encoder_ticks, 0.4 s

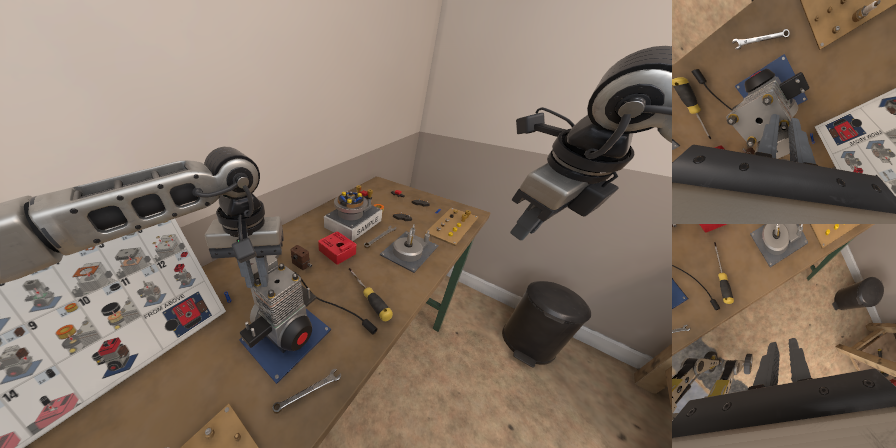R joints 131 76 -114 117 -89 92 18, 409 -362 317, 28 -11 -95, 32 -93 20, 15. L joints 87 23 -85 85 -93 94 58, 484 78 198, -1 0 -100, 7 100 0, 15. Torso joints 452. Base. Camera 128 -14 545, 82 -13 -55, -16 -99 0
3538,2913,756,3376,1030,3092,2255,15,3033,2312,1082,3015,988,3115,2706,15,452,0,0,2048

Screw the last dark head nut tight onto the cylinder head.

3539,2913,756,3376,1030,3092,2255,15,3023,2304,1095,3008,979,3119,3266,15,452,0,0,2048
